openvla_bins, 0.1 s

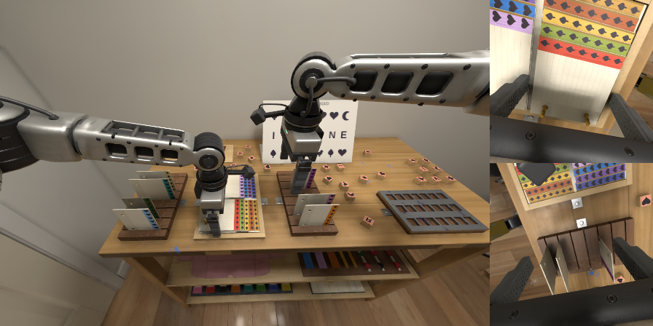R 109 18 399, 0 76 65, -2 -65 76, 110. L -73 136 458, 0 76 65, 3 65 -76, 110. Base. Head -2 40. Camera 431, 0 -76 -65

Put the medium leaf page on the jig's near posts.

128 128 128 128 128 128 255 128 122 123 128 128 128 255 128 128 128 128 128
